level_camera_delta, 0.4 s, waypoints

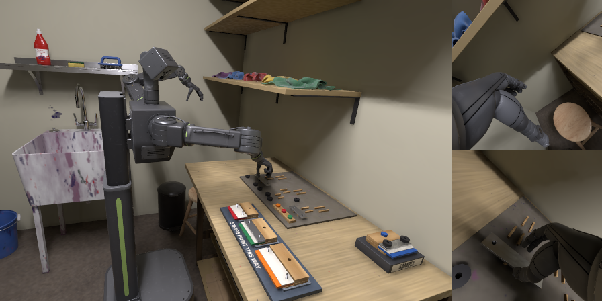R 230 514 1179, 1 100 1, 94 -1 33, 38, tips 13 14 104, 20 65 105, 5 65 106, -8 34 55, -18 33 50. L -194 187 1601, 0 100 0, -92 0 -40, 81, tips 13 10 103, 18 -89 104, 3 -90 105, -11 -90 102, -24 -88 86. Base. Camera 559, 2 31 95, 100 -6 0

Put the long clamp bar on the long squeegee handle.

R499520500500500499499t500500500i500499500r500501499l500500500 L500500500 B500500500
